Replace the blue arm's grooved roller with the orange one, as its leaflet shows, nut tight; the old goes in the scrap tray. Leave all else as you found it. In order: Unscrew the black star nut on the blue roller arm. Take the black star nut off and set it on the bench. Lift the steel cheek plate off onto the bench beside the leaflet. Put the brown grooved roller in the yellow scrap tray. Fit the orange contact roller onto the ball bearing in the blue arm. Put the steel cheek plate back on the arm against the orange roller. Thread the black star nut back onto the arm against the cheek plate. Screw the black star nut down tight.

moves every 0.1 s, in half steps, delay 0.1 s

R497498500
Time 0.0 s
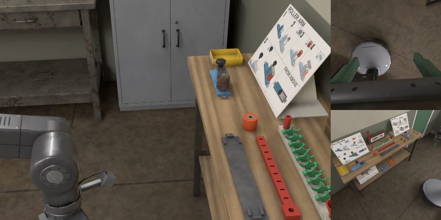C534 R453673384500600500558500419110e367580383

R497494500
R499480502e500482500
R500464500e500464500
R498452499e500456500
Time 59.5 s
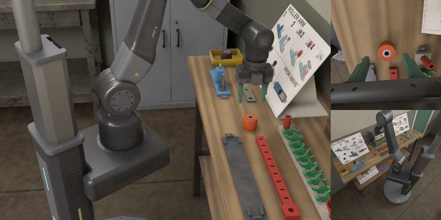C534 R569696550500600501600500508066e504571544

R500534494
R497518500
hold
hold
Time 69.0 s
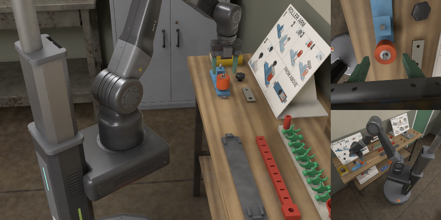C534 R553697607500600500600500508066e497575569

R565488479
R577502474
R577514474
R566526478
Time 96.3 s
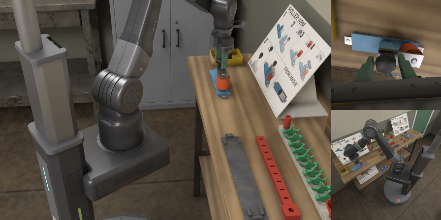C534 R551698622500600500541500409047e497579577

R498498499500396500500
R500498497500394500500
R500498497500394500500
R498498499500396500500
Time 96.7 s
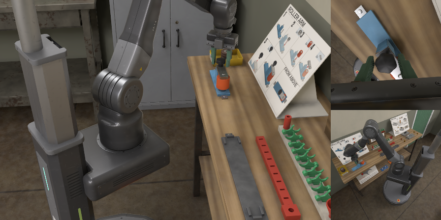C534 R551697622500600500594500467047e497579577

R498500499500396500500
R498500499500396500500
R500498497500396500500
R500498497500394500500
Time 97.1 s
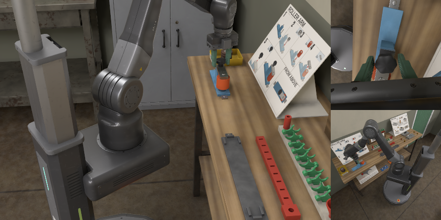C534 R551698622500600500590500544047e497579577

R498498499502394501500
R498498499502396501500
R500498497500396500500
R500498497500398500460
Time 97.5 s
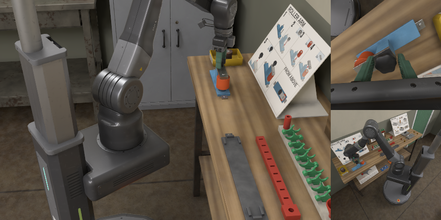C534 R551697622500600500530500596047e497579577

R498500499500410500460
R498500499500428500460
R498498499500460500500
R498498499501488498490
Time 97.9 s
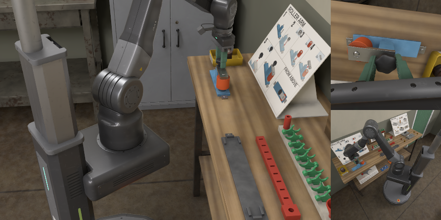C534 R551698622500600500469500595037e497579577

R498498499501498498490
R498498499500500500490
hold
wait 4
R498498499500538500500
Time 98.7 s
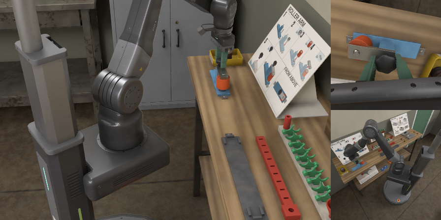C534 R551698622500600500467500594036e497579577

R498498499500576500500
R498498499500592500500
R498498499500600500500
R498498499500604500500
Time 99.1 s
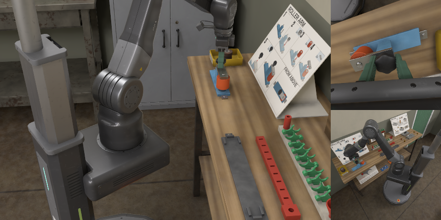C534 R551698622500600500523500597036e497579577

R498498499500606500500
R498498499500606500500
R498498499500604500500
R498498499500604500500
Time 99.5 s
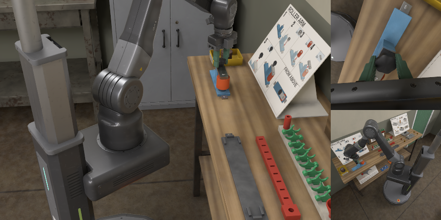C534 R551698622500600500586500551036e497579577

R498498499500604500500
R498498499500604500500
R498498499500606500500
R498498499500606500500
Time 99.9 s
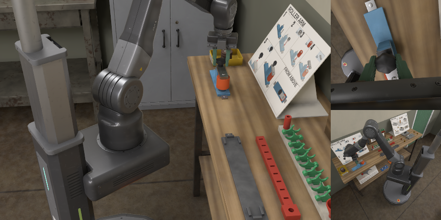C534 R551698622500600500596500473036e497579577

R498498499500604500500
R498498499500604500500
R498498499500604500500
R498498499500604500500
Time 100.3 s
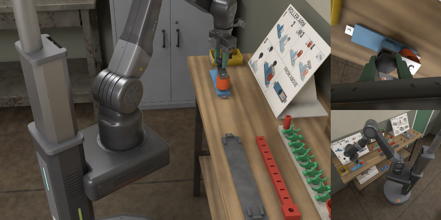C534 R551698622500600500547500412036e497579577

R498498499500606500500
R498498499499606502500
R498498499499604502500
R498498499500604500500
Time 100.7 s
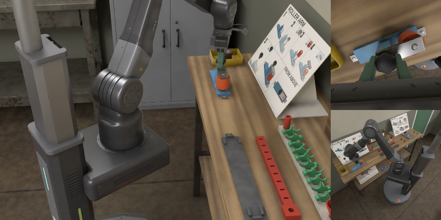C534 R551698622500600500469500405037e497579577

R498498499500604500500
R498498499500606500500
R498498499499606502500
R498498499499604502500
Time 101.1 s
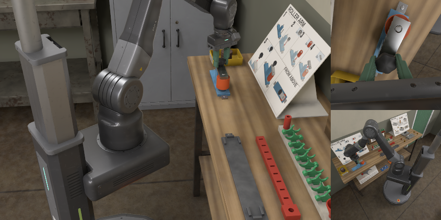C534 R551698622500600500410500457036e497579577

R498498499499602502500
R498498499499590502500
R498498499499572502511
R498498499500542500500
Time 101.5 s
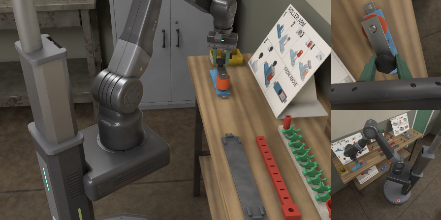C534 R551698622500600500404500527036e497579577

hold
hold
hold
hold
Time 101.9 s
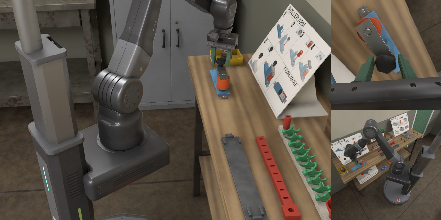C534 R551698622500600500408500538047e497579577

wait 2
R500500497500464500500
R500500497500426500500
R498498499500408500500
R498498499500402500500
